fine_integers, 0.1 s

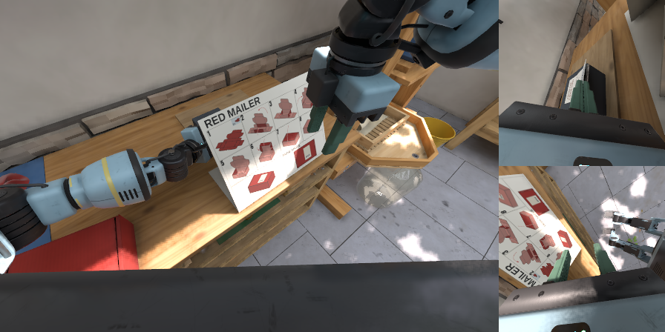R 402 -133 329, 0 0 -100, -97 -25 0, 44. L 660 107 108, 88 -40 -24, -36 -25 -90, 0. Base. Head -1 53. Camera 172 -2 558, 59 -2 -80, -3 -100 0
40195,-13291,32918,-24834,19217,-22,4409,66001,10745,10817,-15004,15695,-15722,0,0,0,0,-255,9335

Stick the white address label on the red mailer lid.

40127,-13262,32990,-24830,19211,-40,4409,65950,11780,13489,-14149,15571,-15610,0,9,-2,0,-227,9326
